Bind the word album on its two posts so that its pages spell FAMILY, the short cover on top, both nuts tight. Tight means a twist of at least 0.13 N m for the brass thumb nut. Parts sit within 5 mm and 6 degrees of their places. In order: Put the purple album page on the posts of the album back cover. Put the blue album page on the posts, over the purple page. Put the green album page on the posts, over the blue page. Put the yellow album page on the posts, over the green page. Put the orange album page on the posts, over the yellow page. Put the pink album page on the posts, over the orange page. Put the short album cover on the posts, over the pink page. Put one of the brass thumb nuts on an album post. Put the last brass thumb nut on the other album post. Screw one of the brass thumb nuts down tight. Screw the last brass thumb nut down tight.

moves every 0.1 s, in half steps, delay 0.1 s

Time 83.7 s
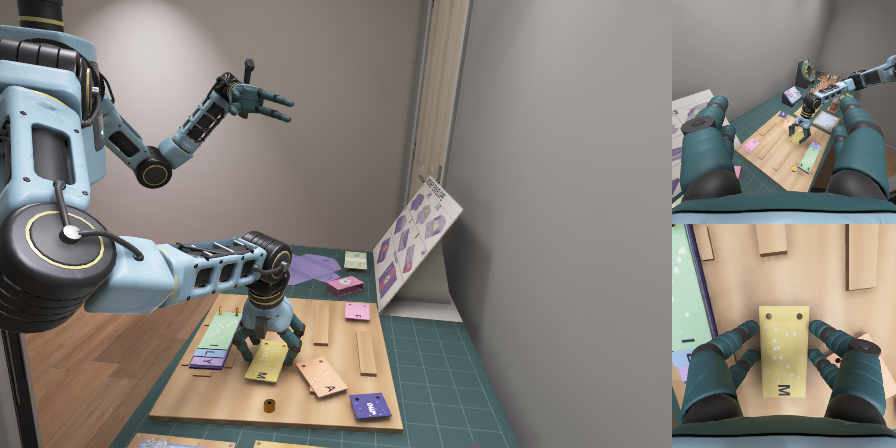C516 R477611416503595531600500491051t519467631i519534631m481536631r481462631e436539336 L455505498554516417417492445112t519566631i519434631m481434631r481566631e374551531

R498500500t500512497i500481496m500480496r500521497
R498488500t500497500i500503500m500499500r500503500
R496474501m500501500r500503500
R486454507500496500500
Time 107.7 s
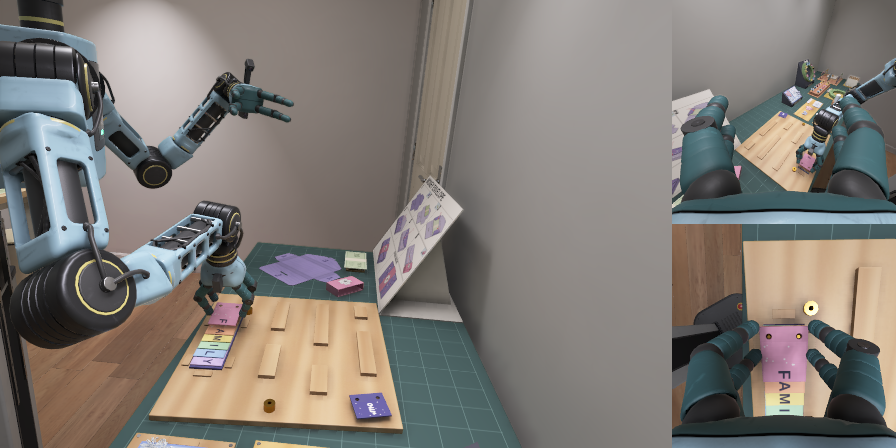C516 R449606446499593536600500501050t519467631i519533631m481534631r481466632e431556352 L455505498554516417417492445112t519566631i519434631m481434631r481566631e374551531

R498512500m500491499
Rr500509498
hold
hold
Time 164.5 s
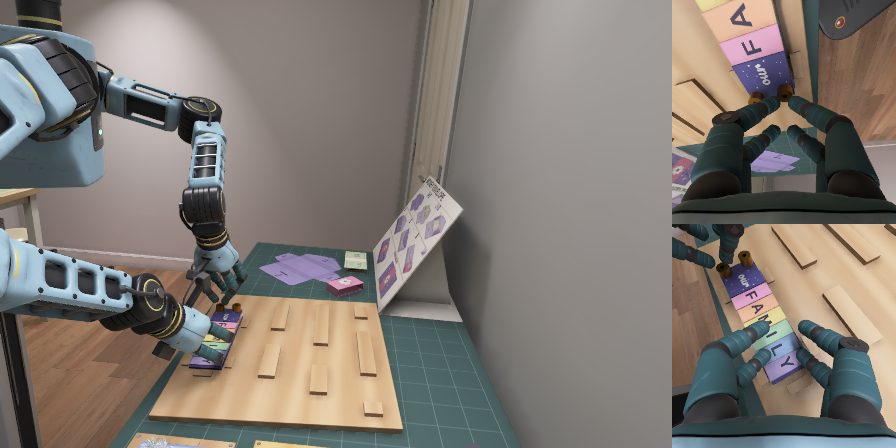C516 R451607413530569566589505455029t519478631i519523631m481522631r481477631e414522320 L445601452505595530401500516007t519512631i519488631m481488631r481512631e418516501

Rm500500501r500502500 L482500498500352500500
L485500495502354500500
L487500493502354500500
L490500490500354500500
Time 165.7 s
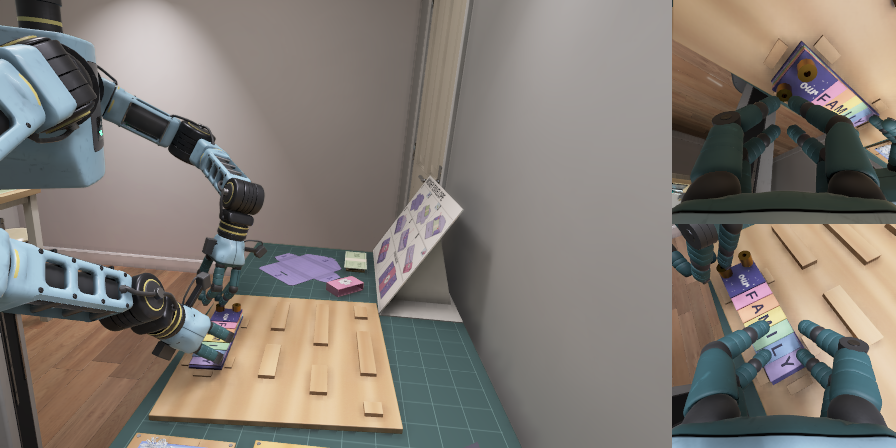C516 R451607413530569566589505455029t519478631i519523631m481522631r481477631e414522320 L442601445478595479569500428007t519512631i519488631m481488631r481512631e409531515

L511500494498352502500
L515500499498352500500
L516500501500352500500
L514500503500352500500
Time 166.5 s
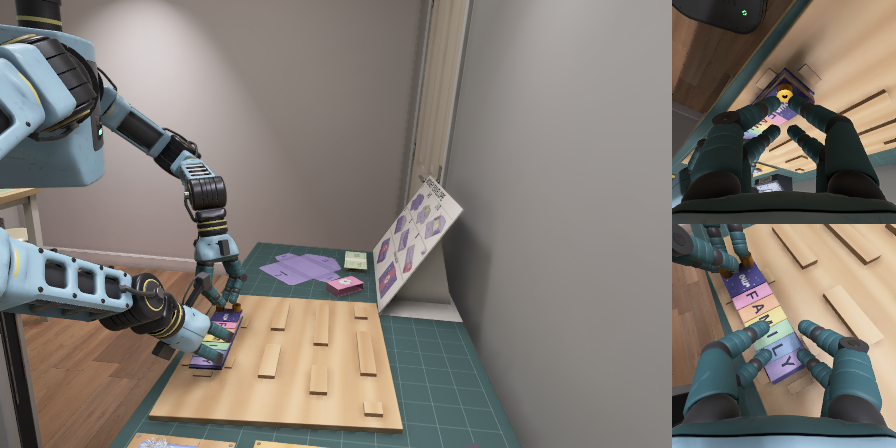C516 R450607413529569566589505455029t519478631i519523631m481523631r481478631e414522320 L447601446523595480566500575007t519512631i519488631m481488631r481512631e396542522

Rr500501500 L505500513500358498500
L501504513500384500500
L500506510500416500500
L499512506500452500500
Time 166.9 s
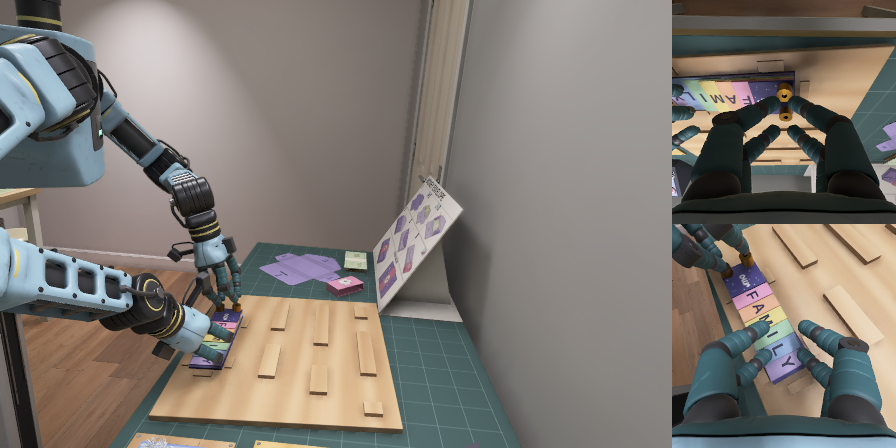C516 R450607413529569566589505455029t519478631i519523631m481523631r481478631e414522320 L448602448531595500499500600007t519512631i519488631m481488631r481512631e393550515

L499516504502480500500
L498514498500518500500
Rr500501500 L499508496500552500500
Rr500500499 L500506492500594500500
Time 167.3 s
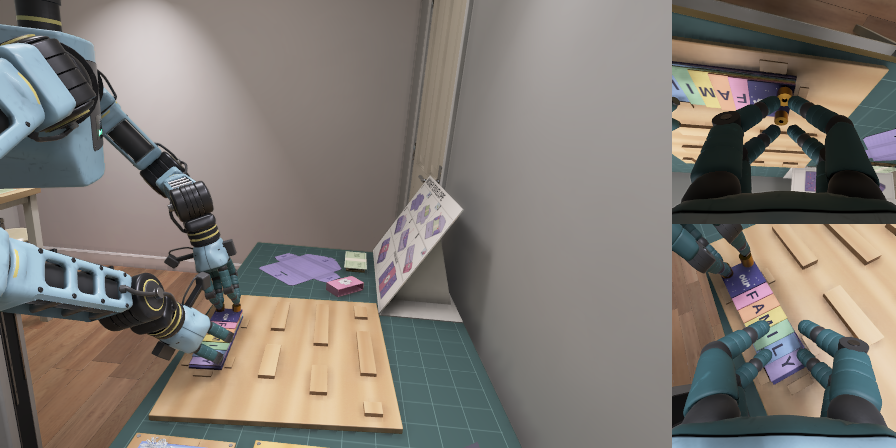C516 R450607413530569566589505455029t519478631i519523631m481523631r481478631e414522320 L448603448531595503490500599007t519512631i519489631m481488631r481512631e392552512

Rm500500501 L497506487500624500500e519456555
Rm500499500 L495506487500646500500
Rm500501500 L492506488500654500500
Rm500501500r500500501 L488506489498656500500
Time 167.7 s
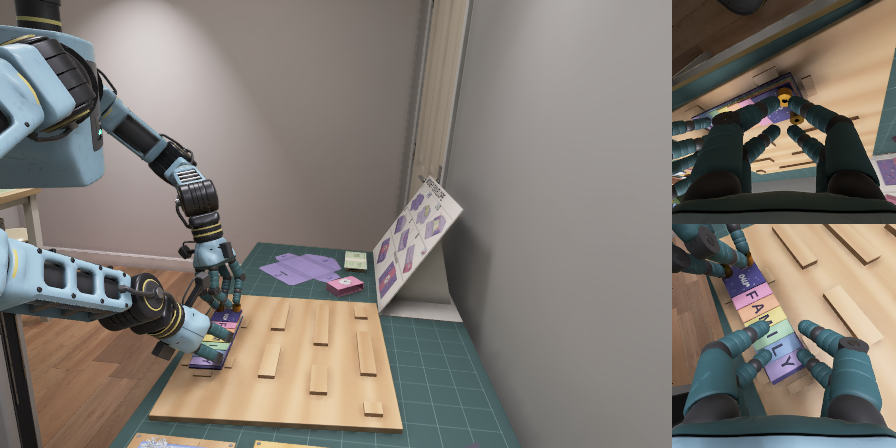C516 R450607413530569566589504455029t519478631i519523631m481523631r481478630e414523320 L447603446526595485554499584007t519512631i519488631m481488631r481512631e394546519

L488506491498656502500
Rm500500501 L485506495498656502500t499500500
L484506497498656502500
Rr500499501 L484506500496658501500
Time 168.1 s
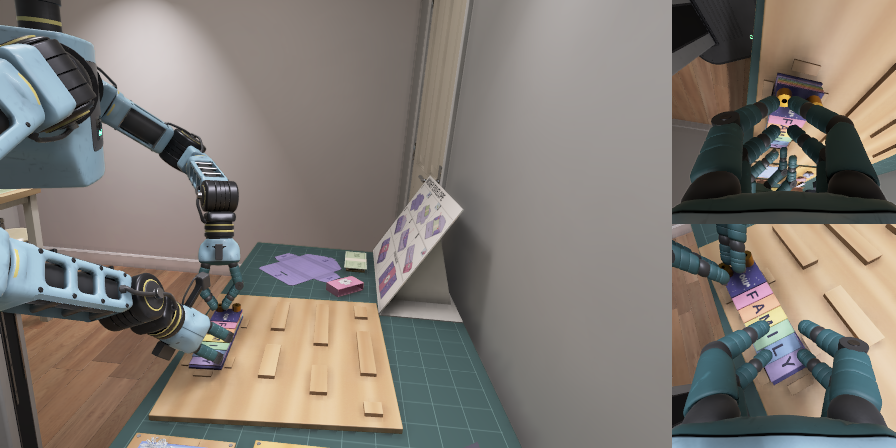C516 R450607413530569566589505455029t519478631i519523631m481523631r481478631e414522320 L445603444505596471599500514007t518511631i519488631m481488631r481512631e400538523

L483506504498658502500t500501501i500501500
Rr500499501 L484504507498658502500
L486504509498656502500
L489504512497656503500
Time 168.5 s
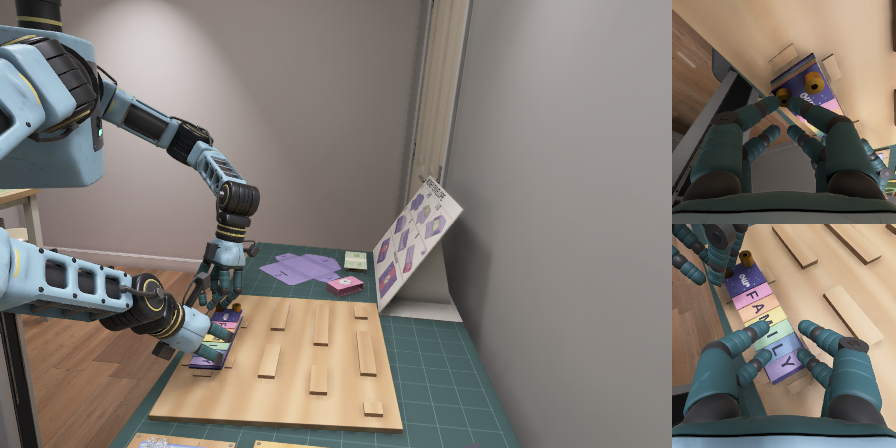C516 R450607413529569566589505455029t519478631i519523631m481523631r481478631e414522320 L442603445481596478574500433008t518511631i519488631m481488631r481512631e407533517

Rr500499501 L491504514499656504500i500502500
Rm500500501 L494504517500658502500
Rr500498501 L498504518500658502500
L502506517500658502500t501501501
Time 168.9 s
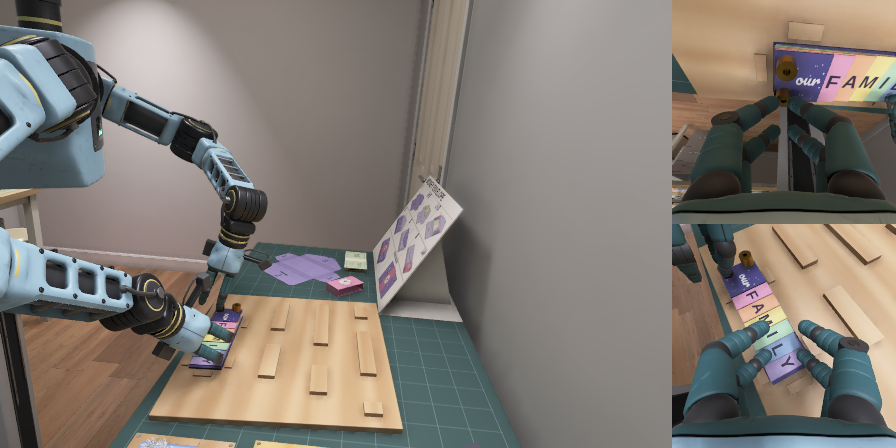C516 R451607413529569566589505455029t519478631i519523631m481522631r481478631e414522320 L441603448470595501497500400008t518511631i519487631m481488631r481512631e413529507

L505504515502658502500i500503499
L509504514502656502500
L512504513502656502500t500501500
L512506509502656502500
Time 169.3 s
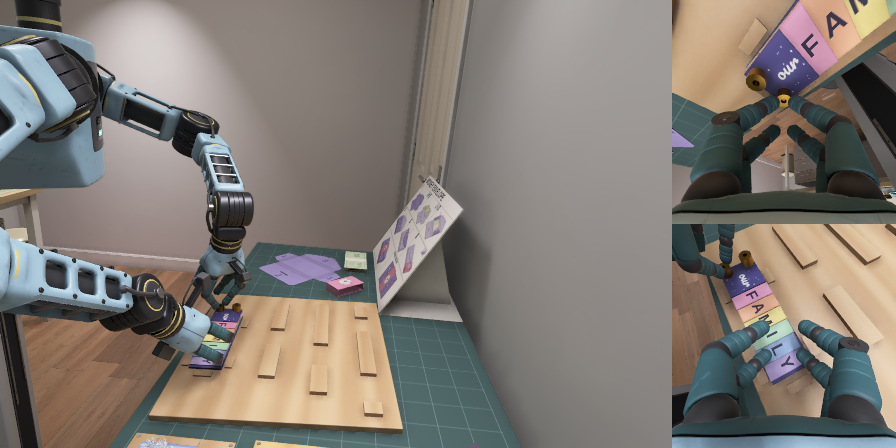C516 R451607413529569566589505455029t519478631i519523631m481522631r481478631e414522320 L442603451482595524422500438008t519512631i519488631m481488631r481512631e416524500

L515506505502658502500
L516504503502658502500
L515504499502658500500
L513504497502656500500
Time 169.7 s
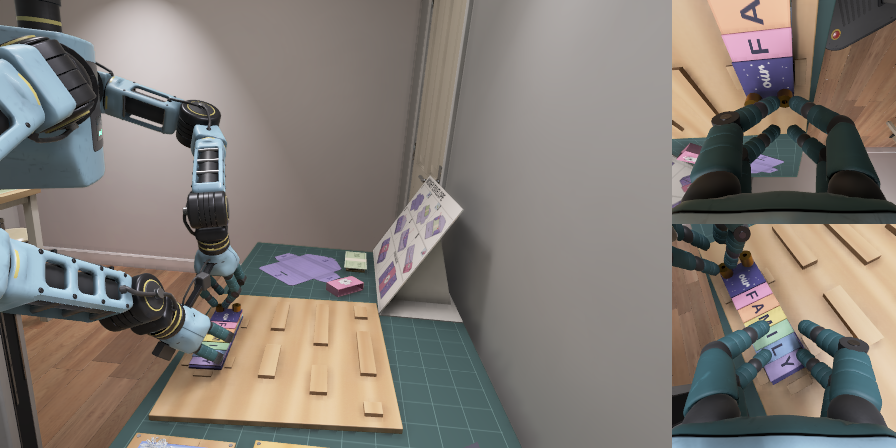C516 R451607413529569566589505455029t519478631i519523631m481522631r481478631e414522320 L445604451506595530402500520008t519513631i519488631m481488631r481512631e418518499

L511504494502650500500t500499500
L510504494502622500500e500468527
Rr500498502 L505504495500590500500i500502500
Rm500501501 L502506498500552500500
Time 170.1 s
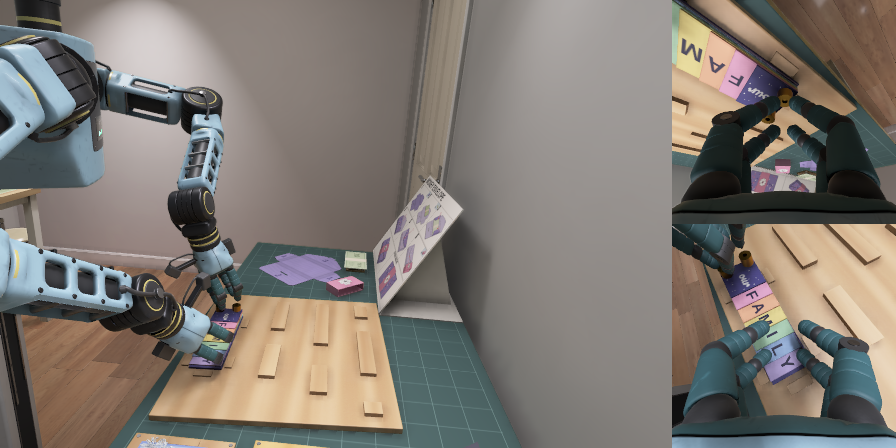C516 R451607413530569566589505455029t519478631i519523631m481522631r481478631e414522320 L448604450526595517444500583008t519513631i519489631m481488631r481512631e419511503

L502506500t500499500
hold
hold
Rr500497501 Lt499498500
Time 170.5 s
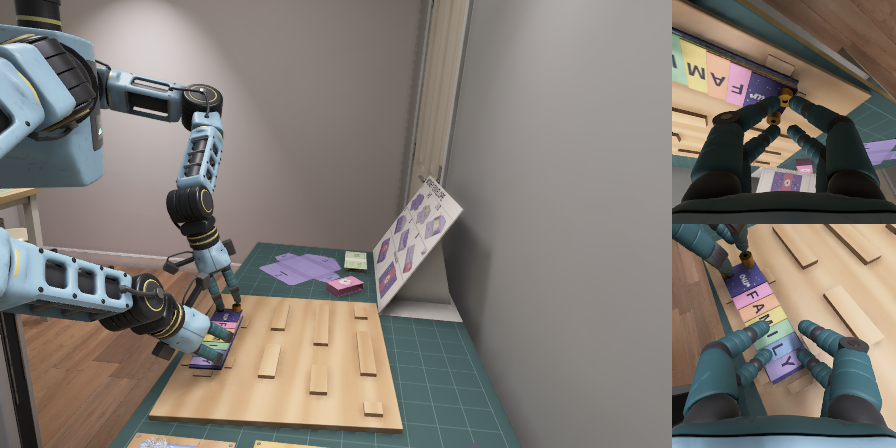C516 R450607413529569566589505455029t519478631i519523631m481523631r481478632e414522320 L448604449528595513458500591008t519512631i519489631m481488631r481512631e419510505

hold
L502500502i500502499
L501492504500496500500
L499488504500480500500
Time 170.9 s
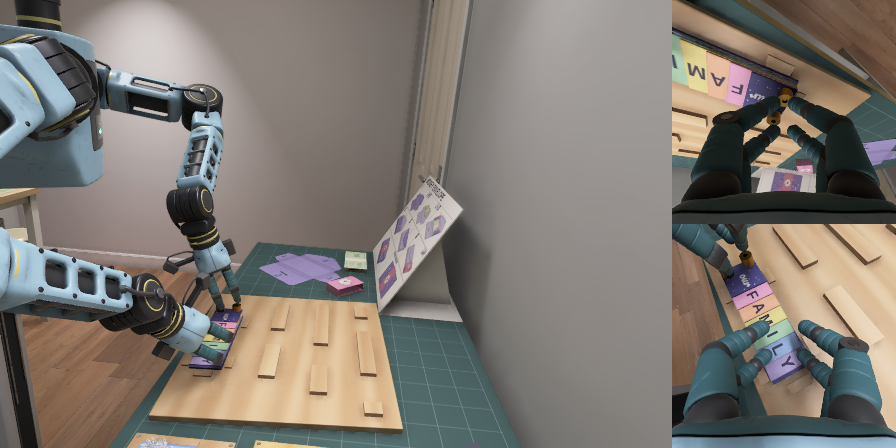C516 R450607413529569566589505455029t519478631i519523631m481523631r481478632e415522320 L448603449528595513458500591007t518512631i519489631m481488631r481512631e419509505

L499488506500458500500
Rr500497500 L494492507500426500500t501500500i500499500
L492496510500394500500t501501500
Rr500497500 L488500510500370500500
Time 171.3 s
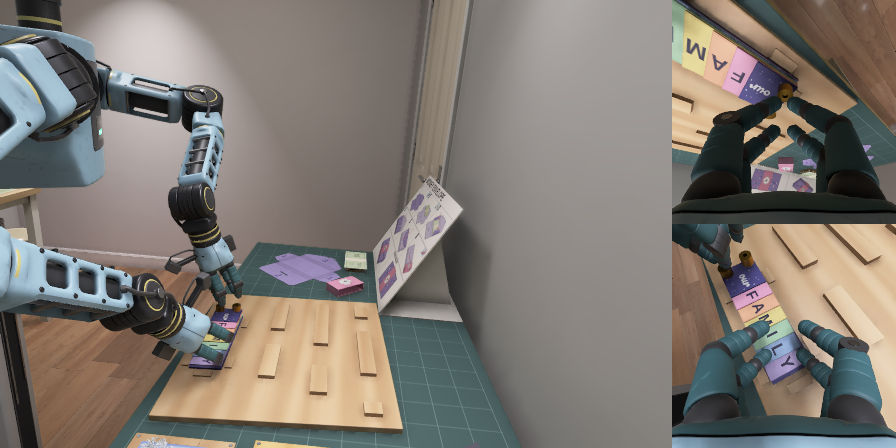C516 R451607413529569566589505455029t519478631i519523631m481522631r481477631e415522320 L447602451524595520435500576005t518511631i519490631m481488631r481512631e419510504

L486500507500358500500
L483500504500354500500
L483500502500354500500
Rm500502501 L482500500502354500500
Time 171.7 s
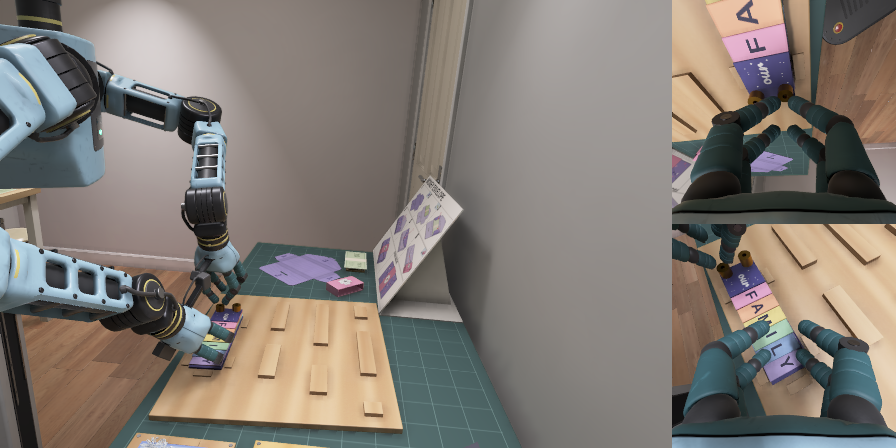C516 R451607413530569566589505455029t519478631i519523631m481522631r481477631e414522320 L445602452503595530400500508006t519511631i519489631m481488631r481512631e418516500

Rr500498501 L482500496502354500500
L485500493500354500500
Rm500503501 L488500491500354500500
L490500490500352500500
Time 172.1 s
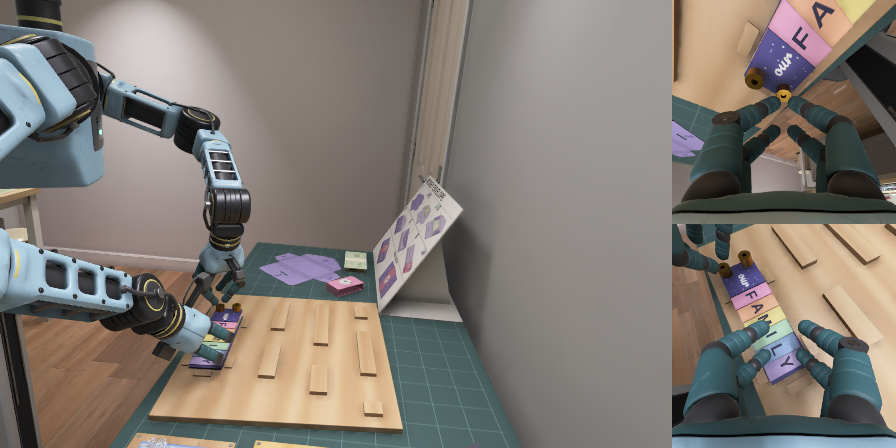C516 R451607413530569566589505455029t519478631i519523631m481522631r481477631e414522320 L442602451479595523426500432006t519512631i519489631m481488631r481512631e417522499

L492500488500352500500e478534542
L495500487500352500500
Rm500503501 L499500485500354500500
L503500486500354500500
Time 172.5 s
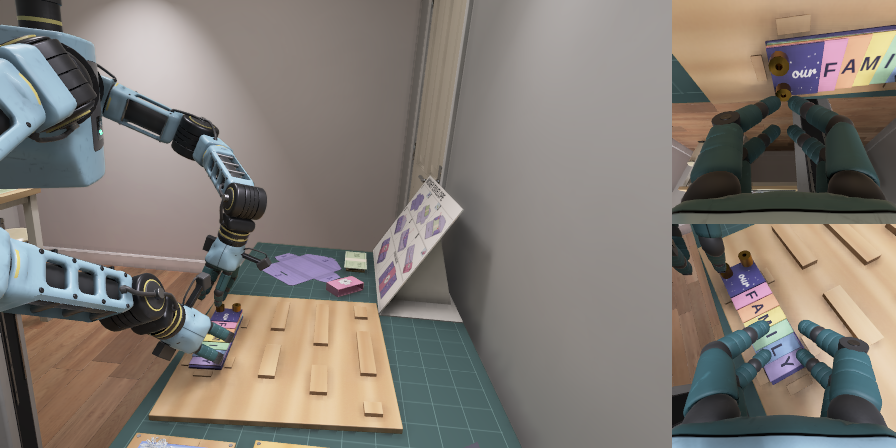C516 R451607413529569566589505455029t519478631i519523631m481522631r481477631e414522320 L440602448469595500500500400006t519512631i519489631m481488631r481512631e414527506

L505500487500352500500
Rr500498502 L509500488500352500500
L510500490500352502500
L512500492498352502500
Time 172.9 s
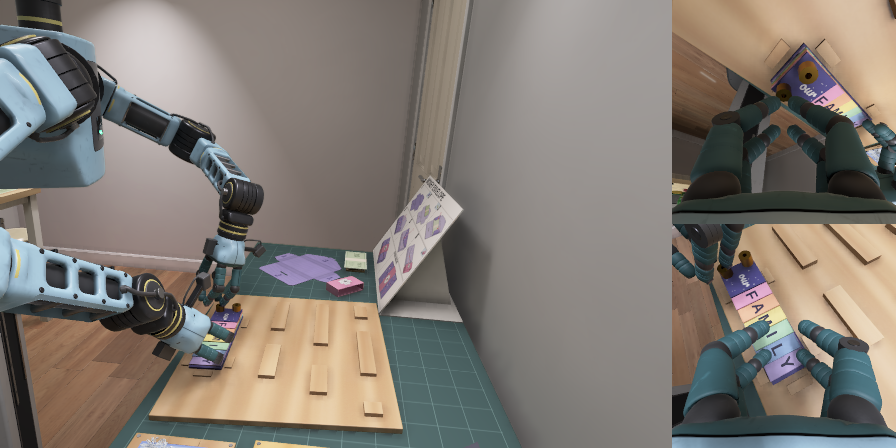C516 R451607413529569566589505455029t519478631i519523631m481522631r481478631e414522320 L442602445480595478574500433006t519512631i519489631m481488631r481512631e409531515

Rm500503501 L513500497498352500500
L515500499498352500500
L514500501498352500500
Rr500497501 L514500503498352500500
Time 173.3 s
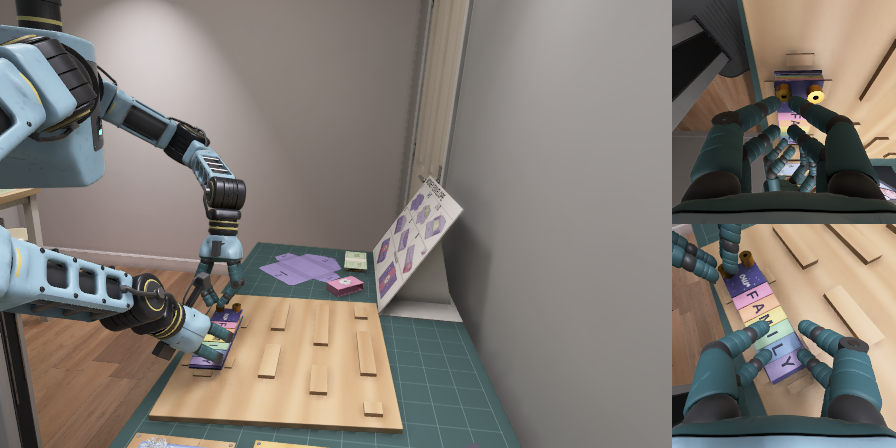C516 R450607413529569566589505455029t519478631i519523631m481523631r481478631e415522320 L445602444503595470600499509007t519512631i519489631m481488631r481512631e402534523

L513500507498352500500
Rm500502502 L512498511498352500500
L510500512500352500500
L507498514500352500500
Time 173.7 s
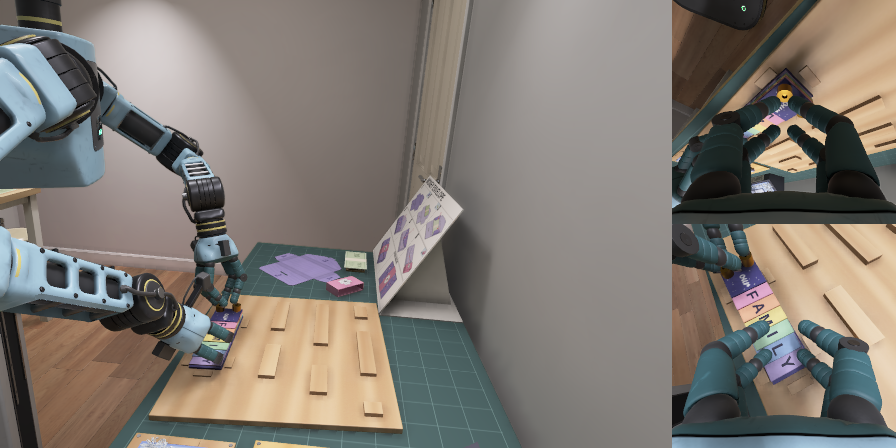C516 R450607413529569566589505455029t519478631i519523631m481523631r481478631e415522320 L447602446524595481561500579007t519512631i519489631m481488631r481512631e398540523

Rr500497501 L505500515500352500500
Rm500503501 L501502515500368498500
L499504512500398498500
L498508508502434498500
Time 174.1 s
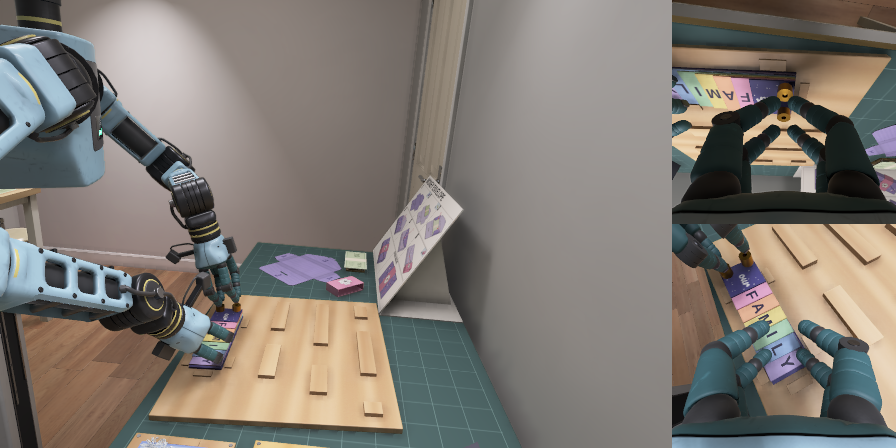C516 R450607413530569566589505455029t519478631i519523631m481522631r481478631e414522320 L448602448530595504487500599007t519512631i519489631m481488631r481512631e395549514

L497514505500466500500
L500516502500500500500
Rr500497500 L500512498500534500500
L499508494500572500500
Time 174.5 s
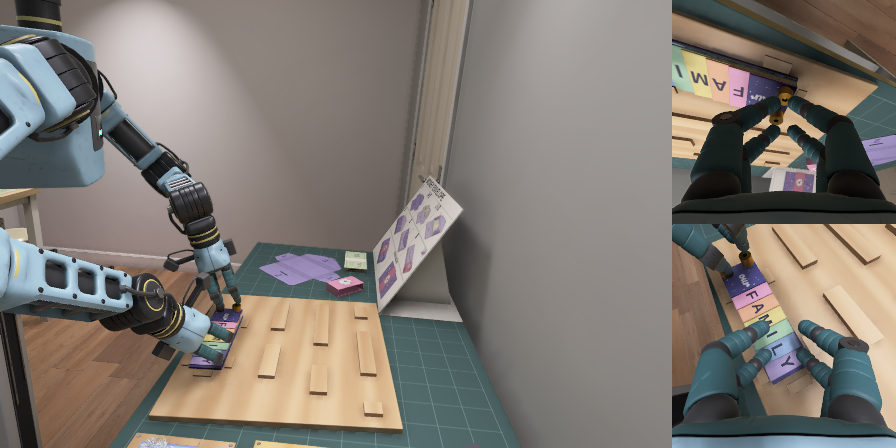C516 R450607413529569566589505455029t519478631i519523631m481522631r481478631e414522320 L448603449530595509470500595006t519511631i519489631m481488631r481512631e394552510

L500506490500608500500e513462554
L499506487500634500500i500499501
L497506487500648500500
L493506486500652500500t500501501
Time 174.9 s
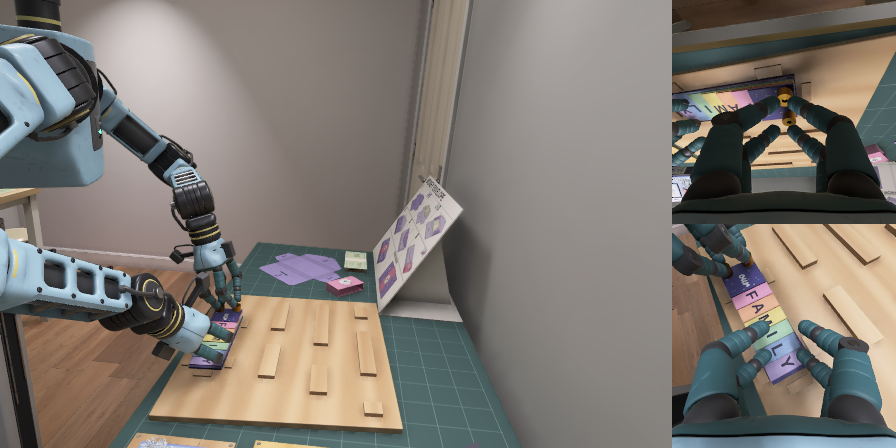C516 R450607413530569566589505455029t519478631i519523631m481522631r481477631e414522320 L448603447530595492527499596007t519511630i519488631m481488631r481512631e395547517

L490506488498654500500
Rm500504501r500497501 L488506491498654502500
L487506493498654502500
L484506497498654502500t499502502
